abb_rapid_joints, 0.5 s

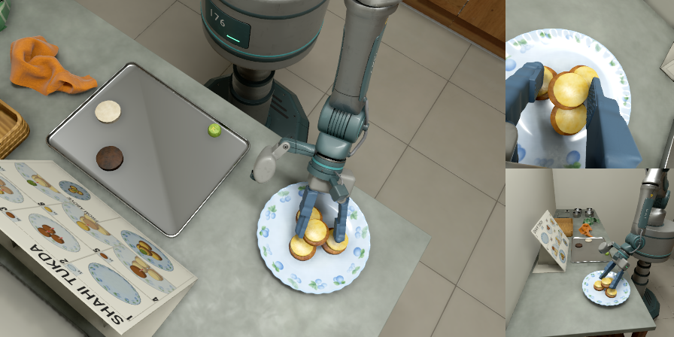R joints -56 52 113 -135 31 -24, 456 470 872, 63 27 -73, 49 -87 9, 64. Torso joints 262. Camera 761 487 1745, -36 -19 -91, -63 77 8
MoveAbsJ [-56.1,52.2,112.6,-134.9,31.3,-23.5], vmax, fine, tool0;
g_MoveTo 64.2;
Set_torso [262.0];

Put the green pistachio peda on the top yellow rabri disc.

MoveAbsJ [-55.5,45.8,119.0,-131.9,32.0,-24.1], vmax, fine, tool0;
g_MoveTo 42.2;
